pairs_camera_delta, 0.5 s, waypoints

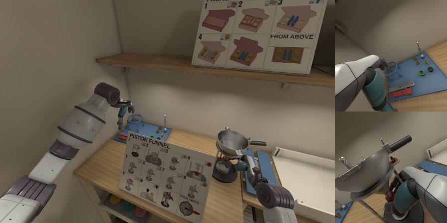R 325 263 717, -62 7 78, 71 -37 60, 39, tips 22 29 153, 30 88 155, 5 88 154. L -254 48 817, -7 85 52, -13 51 -85, 119, tips 22 30 142, 30 -146 143, 5 -146 144. Base. Camera 696, 0 -85 -52

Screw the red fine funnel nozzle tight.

R: position x=-1 y=+0 z=+0 grip=-10 thumb thumb_x=+0 thumb_y=+5 thumb_z=+0 index index_x=+0 index_y=-8 index_z=+0 middle middle_x=+1 middle_y=-4 middle_z=+0 | L: position x=-1 y=+0 z=+0 thumb thumb_x=-1 thumb_y=+0 thumb_z=+0 index index_x=+0 index_y=+0 index_z=+0 middle middle_x=+0 middle_y=+0 middle_z=+0 | base forward=+0 left=+0 turn_left=+0.0
